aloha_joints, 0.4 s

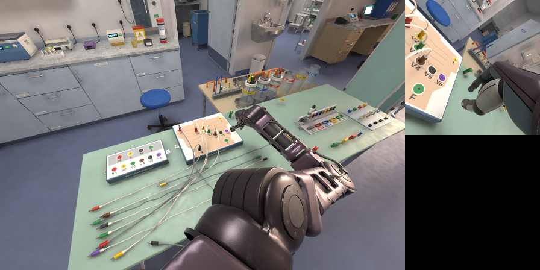R joints -47 41 57 114 30 -65 26, 228 -596 988, -5 -26 -96, 72 -68 14, 8, tips 13 25 104, 13 54 105, 5 37 62, -8 34 56, -18 33 50. Torso joints 761. Base. Head -56 48. Camera 92 -70 1481, 37 -56 -74, -83 -55 0
[-0.825, 0.724, 0.998, 1.984, 0.527, -1.127, 0.445, 0.10, 0.013, 0.025, 0.104, 0.013, 0.054, 0.105, 0.005, 0.037, 0.062, -0.008, 0.034, 0.056, -0.018, 0.033, 0.050, 0.761, 0.000, 0.000, 0.000, -0.986, 0.830]

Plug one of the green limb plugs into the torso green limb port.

[-0.868, 0.441, 1.023, 2.092, 0.332, -1.036, 0.115, 0.10, 0.013, 0.025, 0.104, 0.013, 0.054, 0.105, 0.005, 0.037, 0.062, -0.008, 0.034, 0.056, -0.018, 0.033, 0.049, 0.762, 0.000, 0.000, 0.000, -0.985, 0.831]
